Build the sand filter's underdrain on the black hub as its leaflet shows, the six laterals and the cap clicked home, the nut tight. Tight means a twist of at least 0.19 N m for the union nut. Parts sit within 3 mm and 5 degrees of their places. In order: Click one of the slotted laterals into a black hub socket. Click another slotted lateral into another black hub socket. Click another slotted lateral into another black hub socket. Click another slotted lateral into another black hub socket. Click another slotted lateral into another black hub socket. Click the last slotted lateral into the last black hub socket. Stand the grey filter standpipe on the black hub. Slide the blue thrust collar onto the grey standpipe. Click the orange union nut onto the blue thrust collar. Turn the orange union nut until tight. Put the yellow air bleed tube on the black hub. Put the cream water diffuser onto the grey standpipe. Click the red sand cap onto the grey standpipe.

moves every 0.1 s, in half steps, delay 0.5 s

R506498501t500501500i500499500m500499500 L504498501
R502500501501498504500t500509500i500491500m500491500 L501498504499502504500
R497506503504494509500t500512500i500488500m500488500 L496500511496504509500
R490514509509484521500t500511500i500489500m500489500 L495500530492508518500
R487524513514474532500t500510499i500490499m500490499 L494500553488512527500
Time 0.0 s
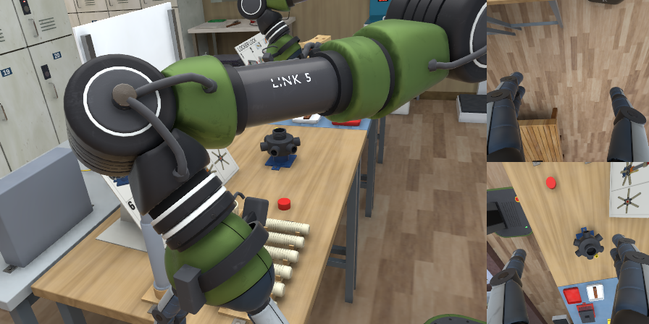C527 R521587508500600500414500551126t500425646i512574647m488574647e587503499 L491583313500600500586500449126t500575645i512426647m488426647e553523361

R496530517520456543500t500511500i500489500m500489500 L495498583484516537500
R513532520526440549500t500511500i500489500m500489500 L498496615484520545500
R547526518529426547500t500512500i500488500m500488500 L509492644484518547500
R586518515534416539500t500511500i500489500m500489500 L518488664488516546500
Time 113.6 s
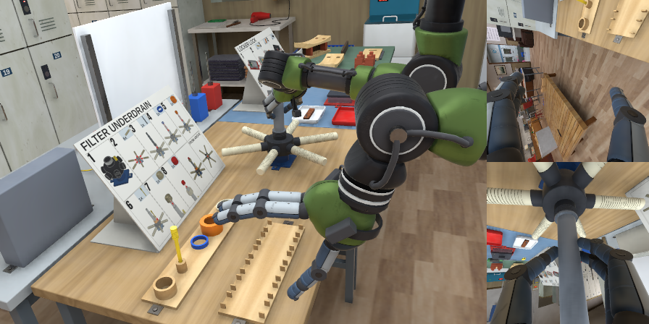C527 R518607537476573564406498467025t500479645i512522646m488520646e588564451 L499588356419556518555583488126t500575645i512426647m488426647e619548331

Rt500497500
hold
hold
hold
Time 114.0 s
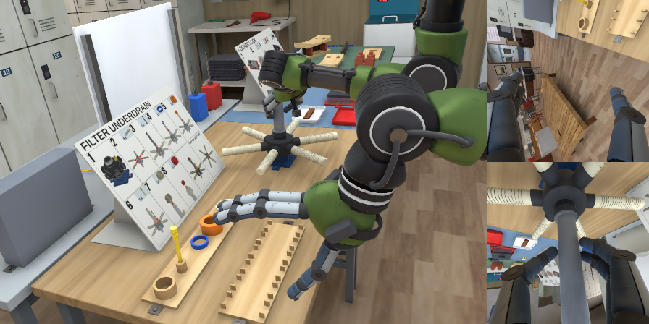C527 R518607537476573564406498467033t500475645i512526647m488525646e588564451 L499588356419556518555583488126t500575645i512426647m488426647e619548331

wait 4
R502494492t500497500i500503500m500503500
R506490483
R513482467
R519476452
R518474439496494500500
R510478430491484500500
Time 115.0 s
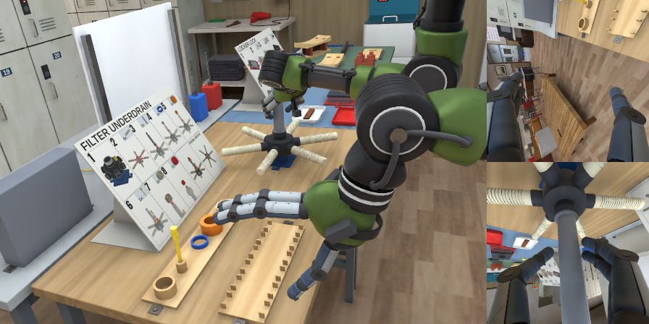C527 R518607537476573564406498467042t500470645i512529647m488529646e588564451 L499588356419556518555583488126t500575645i512426647m488426647e619548331

R490492423485464502500
R470508416481444504500
R451524406479428503500
R438534395477418504500
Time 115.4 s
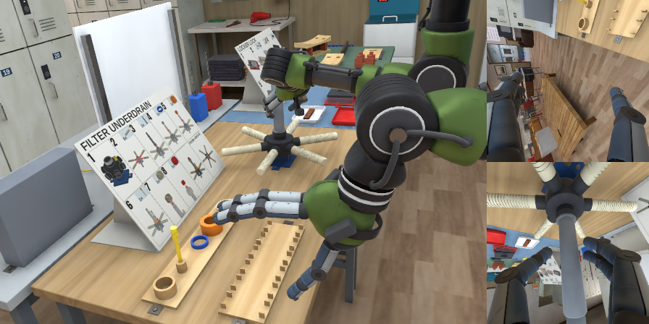C527 R520604532476573564406498466047t500467645i512531647m488531646e591564449 L499588356419556518555583488126t500575645i512426647m488426647e619548331

R426542386479412503500
R419546378480410502500
R413548372483410503500
R410550370484412504500
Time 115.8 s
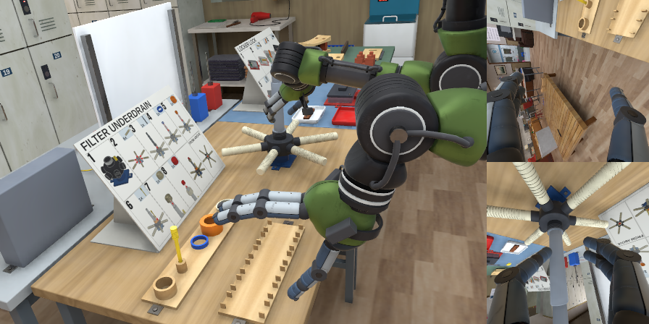C527 R517604519463578551415493448047t500467645i512531647m488531646e600564445 L499588356419556518555583488126t500575645i512426647m488426647e619548331

R409552368488414507500
R407552369490416510500
R406552367493418511500
R406552367494420513500
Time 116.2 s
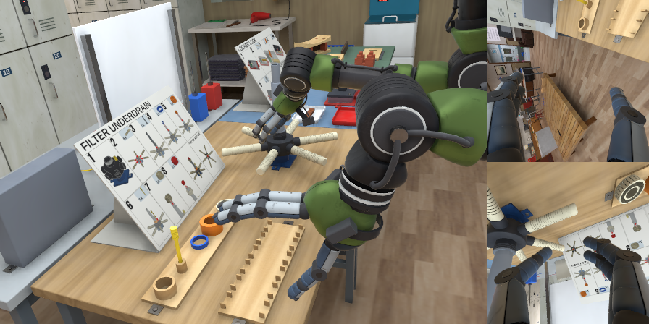C527 R505611500445582520447485416047t500467645i512531647m488531646e606563443 L499588356419556518555583488126t500575645i512426647m488426647e619548331

R405552366496422516500
R406552367497426518500
R411550371499430522500
R415546380500436525500
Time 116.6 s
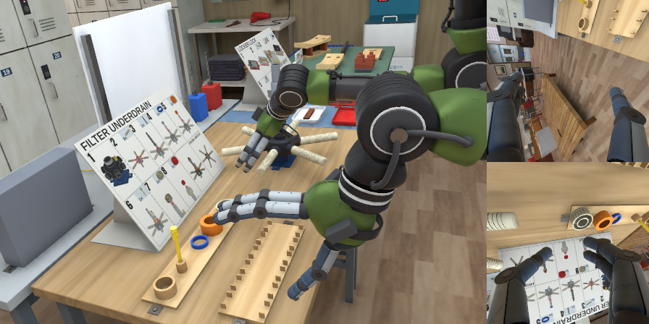C527 R490619479441580487492478403047t500467645i512531647m488531646e605563445 L499588356419556518555583488126t500575645i512426647m488426647e619548331

R434538404501450522500
R451526431501464518500
R473514460500478512500
R486506480
